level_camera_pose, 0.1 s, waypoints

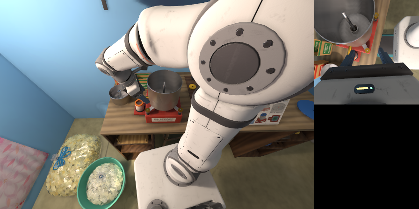R -61 415 372, 43 89 15, 32 1 -95, 72. Base. Camera 689, 0 80 60, 100 0 0
R485604343543589515532501405072 B500500500

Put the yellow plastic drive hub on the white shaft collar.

R500589351542590513530500404072
